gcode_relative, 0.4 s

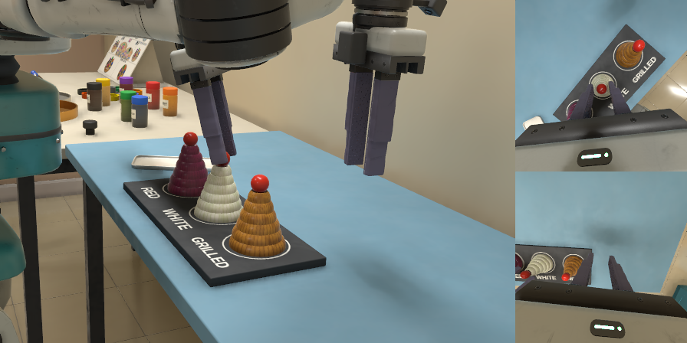R 401 -441 161, 0 0 -100, -23 -97 0, 37. L 350 -193 115, 17 -20 -96, -77 -64 0, 37. Camera -146 -954 361, 57 77 -29, 81 -58 5

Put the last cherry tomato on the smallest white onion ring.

T2 G91 G1 X-23.6 Y19.7 Z28.4 A3.0 B2.7 C6.3 S36.7
